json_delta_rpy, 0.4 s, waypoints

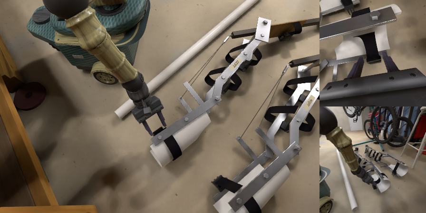R 307 -473 117, 36 -46 -81, -73 -68 6, 55. Camera 434 -731 871, -15 42 -89, 99 13 -11

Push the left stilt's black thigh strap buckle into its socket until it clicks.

{"arm": {"position": {"x": 2.4, "y": -2.6, "z": -0.2}, "rotation": {"roll": 0.0, "pitch": 0.0, "yaw": -0.4}}}
